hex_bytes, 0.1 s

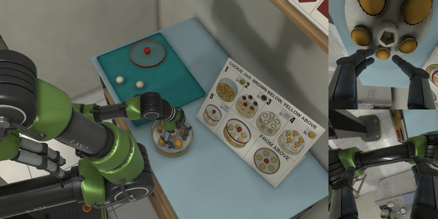R -266 541 222, 0 100 0, 99 0 17, 126, tips 0 -75 146, 12 74 147, -12 74 147. L 33 1148 598, 14 96 -25, 87 0 49, 39, tips 0 29 145, 12 -28 147, -12 -28 147. Base. Camera 2037, -1 84 54, 100 2 0

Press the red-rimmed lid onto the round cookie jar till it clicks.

80080080080080080000080080080080080080080080080082C8216FB800800800AF2800800800800800800800800800800800800
